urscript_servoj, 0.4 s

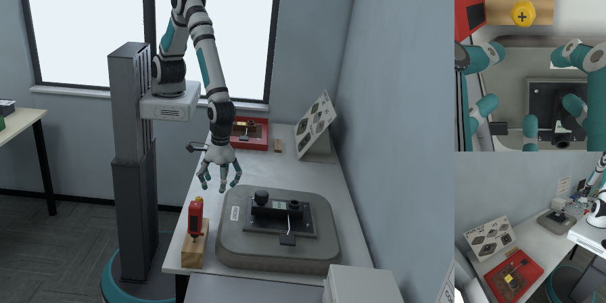R joints 59 30 111 1 39 -96, 314 -422 259, 0 1 -100, 81 59 1, 78, tips 0 -51 147, 43 -14 147, 26 36 147, -26 36 147, -42 -14 147. Torso joints 826. Base. Camera 393 -1548 948, -4 89 -45, 100 8 5
servoj([1.0347, 0.5178, 1.9441, 0.0163, 0.6861, -1.6727])
rq_move(130)
set_thumb([0.000, -0.051, 0.147])
set_index([0.043, -0.014, 0.147])
set_middle([0.026, 0.036, 0.147])
set_ring([-0.026, 0.036, 0.147])
set_little([-0.042, -0.014, 0.147])
set_torso([0.826])
set_base([0.000, 0.000, 0.0000])

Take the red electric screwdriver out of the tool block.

servoj([1.1737, 0.5796, 1.8160, 0.0073, 0.7536, -2.4063])
rq_move(142)
set_thumb([0.000, -0.044, 0.147])
set_index([0.041, -0.013, 0.147])
set_middle([0.024, 0.034, 0.147])
set_ring([-0.025, 0.034, 0.147])
set_little([-0.040, -0.013, 0.147])
set_base([0.000, 0.000, -0.0001])
